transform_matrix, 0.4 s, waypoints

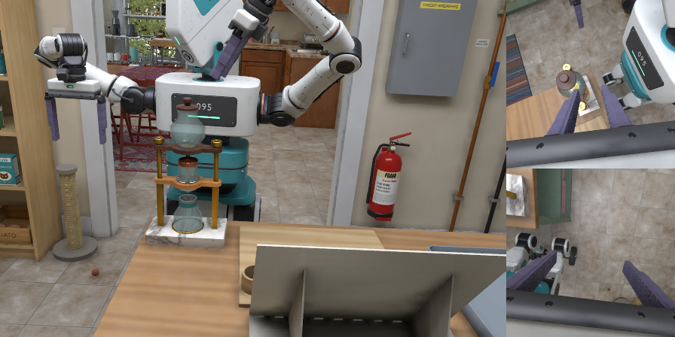R 279 -341 232, 0 0 -100, 0 -100 0, 128. L 339 73 451, -11 -48 -87, -98 21 1, 42. Base. Camera 1418 216 608, -93 -4 -36, -6 100 5
right matrix: 1.000 -0.001 0.000 0.279 -0.001 -1.000 -0.001 -0.341 0.000 0.001 -1.000 0.232; gripper: 0.128
left matrix: -0.179 -0.978 -0.109 0.339 -0.850 0.210 -0.484 0.073 0.496 0.006 -0.868 0.451; gripper: 0.042
base: 0.000 0.000 0.000

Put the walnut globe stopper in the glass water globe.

done
